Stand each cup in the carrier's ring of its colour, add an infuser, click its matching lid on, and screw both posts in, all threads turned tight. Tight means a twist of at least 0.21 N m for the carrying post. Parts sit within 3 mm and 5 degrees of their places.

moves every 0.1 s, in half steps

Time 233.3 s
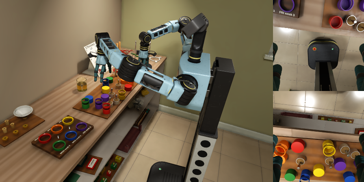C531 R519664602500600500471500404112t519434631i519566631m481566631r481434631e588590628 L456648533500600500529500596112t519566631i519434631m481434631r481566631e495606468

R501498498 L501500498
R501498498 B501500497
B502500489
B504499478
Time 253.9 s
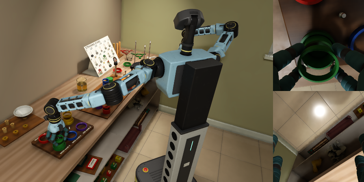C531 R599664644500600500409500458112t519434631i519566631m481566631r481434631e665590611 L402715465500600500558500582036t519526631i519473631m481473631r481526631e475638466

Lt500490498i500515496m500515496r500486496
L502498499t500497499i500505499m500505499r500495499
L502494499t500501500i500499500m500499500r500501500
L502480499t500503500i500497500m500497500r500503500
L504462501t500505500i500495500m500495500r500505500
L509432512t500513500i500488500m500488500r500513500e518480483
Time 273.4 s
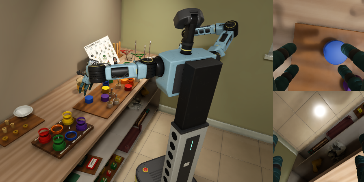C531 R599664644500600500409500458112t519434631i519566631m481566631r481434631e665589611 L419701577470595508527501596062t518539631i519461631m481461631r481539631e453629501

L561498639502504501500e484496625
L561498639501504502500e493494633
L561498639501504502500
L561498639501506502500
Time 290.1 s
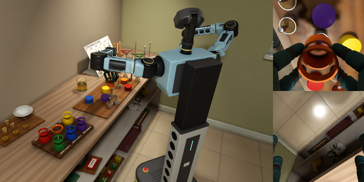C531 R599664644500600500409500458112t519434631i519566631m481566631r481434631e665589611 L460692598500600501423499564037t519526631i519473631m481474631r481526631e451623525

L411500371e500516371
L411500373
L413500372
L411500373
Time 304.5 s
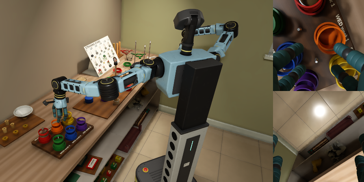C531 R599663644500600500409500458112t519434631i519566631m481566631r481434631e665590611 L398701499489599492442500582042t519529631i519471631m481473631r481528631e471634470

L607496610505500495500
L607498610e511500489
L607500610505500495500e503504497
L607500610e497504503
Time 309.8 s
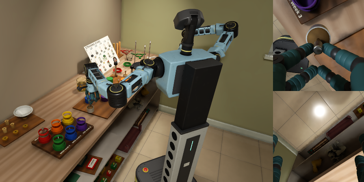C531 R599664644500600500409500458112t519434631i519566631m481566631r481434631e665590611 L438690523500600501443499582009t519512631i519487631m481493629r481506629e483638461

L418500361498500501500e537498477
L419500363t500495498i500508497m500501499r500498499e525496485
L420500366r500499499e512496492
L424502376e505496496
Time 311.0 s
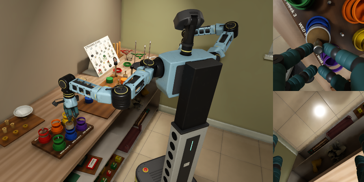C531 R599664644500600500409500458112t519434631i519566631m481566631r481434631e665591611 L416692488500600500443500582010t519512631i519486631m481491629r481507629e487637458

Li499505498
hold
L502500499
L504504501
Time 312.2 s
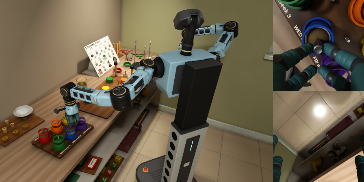C531 R599663644500600500409500458112t519434631i519566631m481566631r481434631e665590611 L417704488501600500443501582010t519512631i519486631m481491629r481507629e486640459

L504530499t500496498i499508497m500502499r500498499
L504516499t500495499i499509497m500503499r500497499
L502506499t500497499i499506498m500499500r500501500
Li499506498r500501500
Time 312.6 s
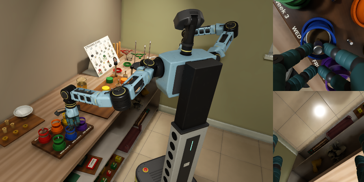C531 R599664644500600500409500458112t519434631i519566631m481566631r481434631e665590611 L417708488500600499443501582010t519512631i519487631m481492629r481506629e486640459

Li499506498
Li499506498
hold
Li499504498
L502498499t500499500i500501500
L502494499t500501500i500499500m500499500r500501500
L504484505t500504500i500497500m500497500r500503500
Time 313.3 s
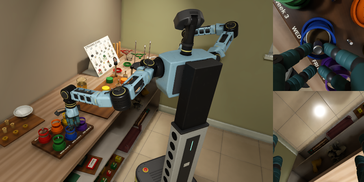C531 R599664644500600500409500458112t519434631i519566631m481566631r481434631e665590611 L417708488500600499443501582012t519513631i519485631m481490629r481507629e486640459

L509474518t500505500i500495500m500494500r500506500
L523468547t500516500i500485500m500483501r500518501
L536466579t500514500r500518502e500500500
L550470607i500491500e489504507
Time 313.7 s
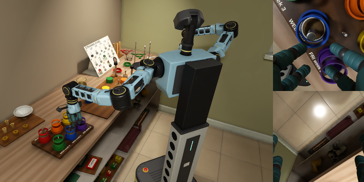C531 R599663644500600500409500458112t519434631i519566631m481566631r481434631e665590611 L419704494500600499443501582037t519526631i519474631m481477630r481521630e486639459

L555478624i500497500m500494501r500508501
L559486631502500499500
L560492635
L562496636e451498534
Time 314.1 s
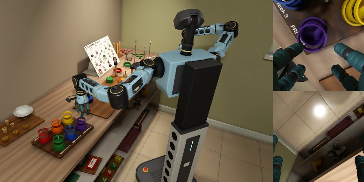C531 R599664644500600500409500458112t519434631i519566631m481566631r481434631e665590611 L427701514500600499443500582043t519530631i519471631m481472631r481528631e482639461

L562498636e442498545
L562498636e436494553
L560498637e429488565
L560498637e425482574
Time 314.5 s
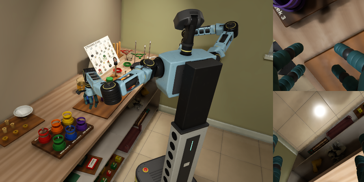C531 R599664644500600500409500458112t519434631i519566631m481566631r481434631e665590611 L435701533500600499443500582043t519530631i519471631m481471631r481529631e473638469

L560498637e424476585
L562498636e424470600
L562498636
L563498638
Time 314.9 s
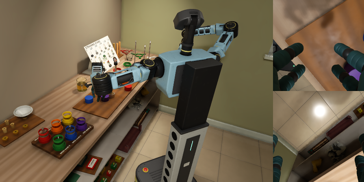C531 R599664644500600500409500458112t519434631i519566631m481566631r481434631e665591611 L445701557500600499443501582043t519530631i519471631m481471631r481529631e461634483

L562500636
L562500636
L562500636e467458652
L561502639e480458653
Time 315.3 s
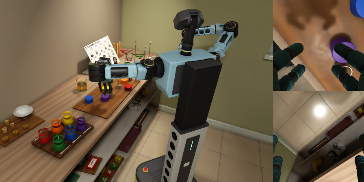C531 R599664644500600500409500458112t519434631i519566631m481566631r481434631e665591610 L454701578500600499443501582043t519530631i519471631m481471631r481529631e452627504

L560506637
L559514631
L554522622
L542528594
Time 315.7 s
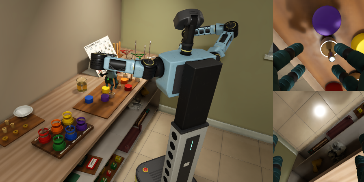C531 R599664644500600500409500458112t519434631i519566631m481566631r481434631e665590610 L463703599500600499443501582043t519530631i519471631m481471631r481529631e452623528

L530530562
L517522533
hold
hold
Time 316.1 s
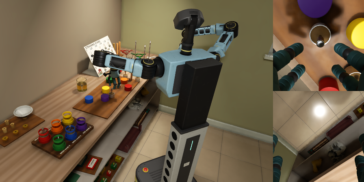C531 R599664644500600500409500458112t519434631i519566631m481566631r481434631e665590610 L467707607500600499443501582043t519530631i519471631m481471631r481529631e453624537

L500502500
hold
hold
hold
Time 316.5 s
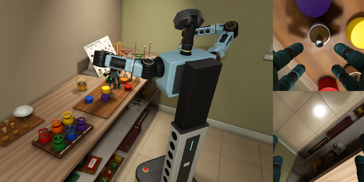C531 R599664644500600500409500458112t519434631i519566631m481566631r481434631e665590610 L467708607500600500443500582043t519530631i519471631m481471631r481529631e453624537

hold
L501498496
L499498496
hold
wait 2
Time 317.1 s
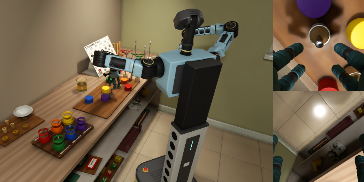C531 R599664644500600500409500458112t519434631i519566631m481566631r481434631e665590610 L466707607500600500443500582043t519530631i519471631m481471631r481529631e453624537

L502512499t500494500i500506500m500506500r500494500
L500522500t500488500i500512500m500512500r500488500
L500532500t500488500i500512500m500512500r500488500
L500530500t500488500i500512500m500512500r500488500
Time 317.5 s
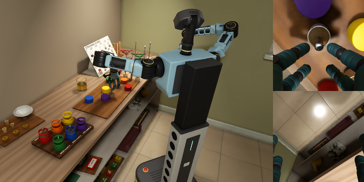C531 R599664644500600500409500458112t519434631i519566631m481566631r481434631e665590610 L466711607500600500443500582020t519518631i519482631m481482631r481518631e454625538

L501522498t500496499i500506498m500506498r500494498
L501512498t500496500i500504500m500504500r500496500
Lt500495499i500507498m500507498r500493498
Lt500490496i500515494m500514494r500486494
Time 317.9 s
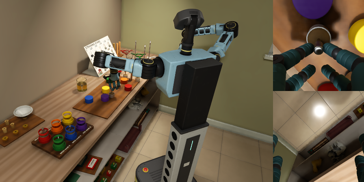C531 R599664644500600500409500458112t519434631i519566631m481566631r481434631e665590610 L466713607500600500443500582010t519513631i519487631m481490630r481511630e454626538

Lt500485493i500522489m500520490r500480490
L501498498t500488494i500519491m500514493r500486493
L501486498t500488495i500518492m500511495r500489495
L499466496t500489495
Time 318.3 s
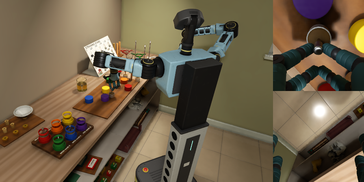C531 R599664644500600500409500458112t519434631i519566631m481566631r481434631e665590610 L466712607500600500443500582008t519512630i519488630m481495628r481506628e454626538

L496434486t500489496m500510495
L490406472i500517492r500490495e491466459
L481392447
L471394423t500490496i500516493m500509496r500491496
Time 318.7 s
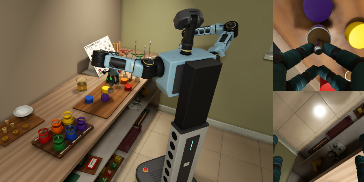C531 R599664644500600500409500458112t519434631i519566631m481566631r481434631e665590610 L465699603500600501443500582008t519512631i519488630m481494628r481506628e452622532

L461412397m500508496r500492496
L453434380498500501500t500491497i500515494m500507497r500492497
L449458367i500514494r500493497
L447476361
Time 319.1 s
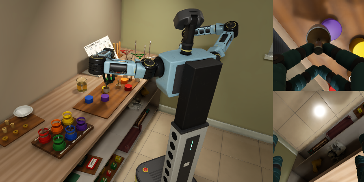C531 R599664644500600500409500458112t519434631i519566631m481566631r481434631e665590611 L457689585500600501443499582009t519512631i519487631m481494628r481506628e451623511

L446488357t500492497i500513495m500506498r500494498
L446494357t500493497i500512496m500505498r500495498e545560361
L446498357t500494497i500511496m500504498r500496498e556566371
L446500357t500495498i500510497m500503499r500497499
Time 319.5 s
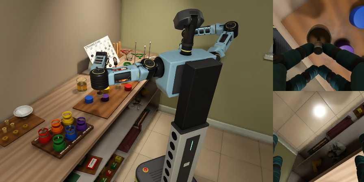C531 R599664644500600500409500458112t519434631i519566631m481566631r481434631e665590611 L449688563500600501443499582009t519512631i519487631m481494629r481506629e457631489

L446500357i500509496m500502499r500498499
L444500358i500510496m500503499r500497499
L446500355e581546416
L446500355
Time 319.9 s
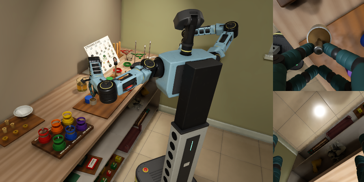C531 R599664644500600500409500458112t519434631i519566631m481566631r481434631e665591611 L440688541500600501443499582009t519513631i519487631m481493629r481507629e469640473

L446500355e577520433
L446502357e569498442
L447504361e561494452
L450510371
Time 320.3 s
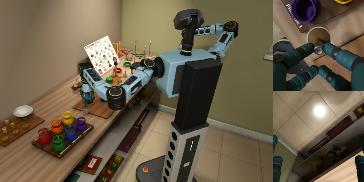C531 R599664644500600500409500458112t519434631i519566631m481566631r481434631e665590611 L433688522500600501443500582009t519513631i519487631m481493629r481507629e481642463

L462518398i500509497m500502499r500498499
L475524430
L487520460
hold
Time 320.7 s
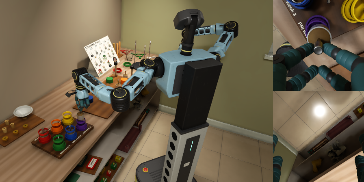C531 R599664644500600500409500458112t519434631i519566631m481566631r481434631e665590611 L428691509500600500443500582009t519513631i519487631m481493629r481507629e486642460

hold
hold
Lt500495498
Li500508496
hold
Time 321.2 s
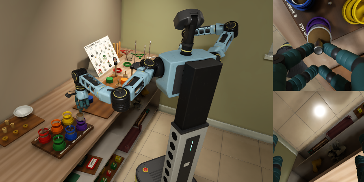C531 R599664644500600500409500458112t519434631i519566631m481566631r481434631e665590611 L427692508500600500443500582010t519513631i519487631m481493629r481507629e486642459

Li500509496
Lt500494498i500510496m500503498r500497498
L504498501i500511496m500504498r500496498
Lt500493498m500505498r500495498
Lt500492497i500512495r500495497
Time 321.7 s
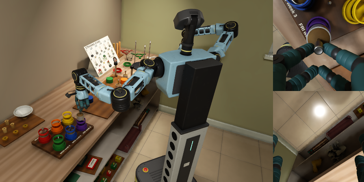C531 R599664644500600500409500458112t519434631i519566631m481566631r481434631e665590611 L428692509500600500443500582009t519513631i519488631m481494629r481507629e486642459

Lm500506498
Lt500493497m500505498r500495498
Li500511496m500504498r500496499
Lt500494498
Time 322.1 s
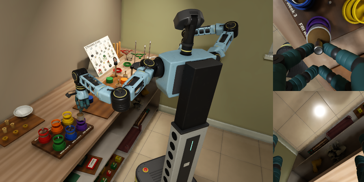C531 R599664644500600500409500458112t519434631i519566631m481566631r481434631e665590611 L428692509500600500443500582009t519512631i519487631m481494629r481507629e486642459

L501502498
L503508497m500503498r500496498
L503516497
L504522499t500494498i500510496m500503499r500497499
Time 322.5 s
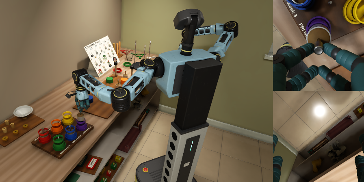C531 R599664644500600500409500458112t519434631i519566631m481566631r481434631e665590611 L428693508500600500443500582009t519513631i519488631m481493629r481506629e486642459

L502536499m500503499e501508502
L502554499e502512501
L502564499i500509496e501510502
L502566499e501510502
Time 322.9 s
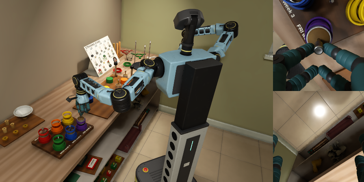C531 R599664644500600500409500458112t519434631i519566631m481566631r481434631e665590611 L428700509500600500443500582009t519513631i519487631m481493629r481507629e487643460

L501554498t500495498m500502499r500498499
L503538497
L503522497
Lt500494498m500503499
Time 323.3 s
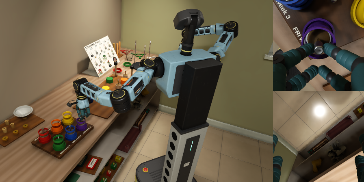C531 R599664644500600500409500458112t519434631i519566631m481566631r481434631e665590611 L428707508500600500443500582009t519513631i519488631m481493629r481507629e486644460

L502504499i500510496m500504498r500497498
Lr500496498
hold
Lt500493497m500504498
Li500511495
Lm500505498r500495498
L502498499t500497499i500506498m500502499r500498499
L502496499t500500501i500500501m500499500r500501500
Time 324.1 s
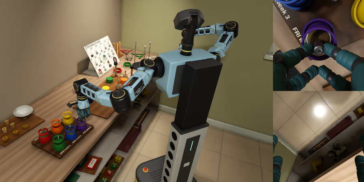C531 R599664644500600500409500458112t519434631i519566631m481566631r481434631e665590611 L428708508500600500443500582009t519513631i519487630m481494628r481506629e486644460

L503490503t500502500i500498500m500498500r500502500
L507480509t500504500i500496500m500496500r500504500
L515470533t500511499i500490499m500488501r500512501
L526464565t500515500i500485500m500482502r500518502e477500515
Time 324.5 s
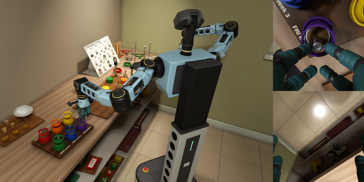C531 R599664644500600500409500458112t519434631i519566631m481566631r481434631e665590611 L429706510500600500443500582020t519518631i519482631m481489629r481512629e486643460

L538466600t500511500i500489500m500484502r500516502e461500525
L546474622m500489501r500511501e444496538
L552484635e433494550
L555490638i500499500m500497500r500503500
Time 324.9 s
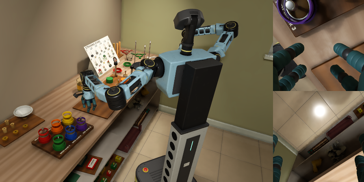C531 R599664644500600500409500458112t519434631i519566631m481566631r481434631e665590611 L433702524500600499443500582041t519529631i519472631m481474631r481526631e479643465

L557494640i500499500
L557496640
L557498640r500501500
L556498642
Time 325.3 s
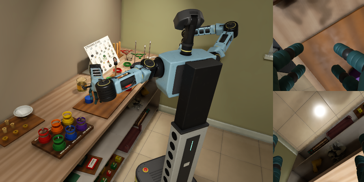C531 R599664644500600500409500458112t519434631i519566631m481566631r481434631e665590611 L442701546500600499443501582042t519529631i519471631m481472631r481528631e465638477

L556498642
L556498642
L558500642
L558500642
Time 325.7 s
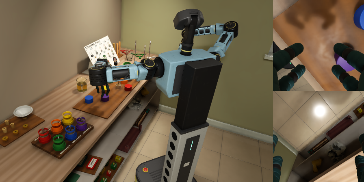C531 R599664644500600500409500458112t519434631i519566631m481566631r481434631e665590611 L451701571500600499443501582042t519529631i519471631m481472631r481529631e454629497

L558500644
L556498644
L556498644
L556498644
